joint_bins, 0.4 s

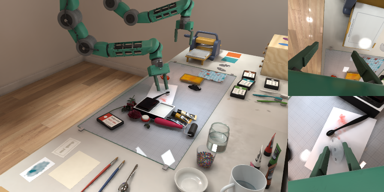R joints -25 -8 22 83 120 96 33, 505 -131 9, 47 -33 -82, -58 -81 0, 39. L joints 21 -34 76 69 57 -143 122, 386 379 133, 1 -1 -100, 100 -8 1, 104. Torso joints 368. Base. Camera 1014 -1173 624, -45 74 -49, 85 53 2

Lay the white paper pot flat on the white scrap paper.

128 128 128 128 128 128 128 123 128 128 128 128 128 128 128 255 128 128 128 128
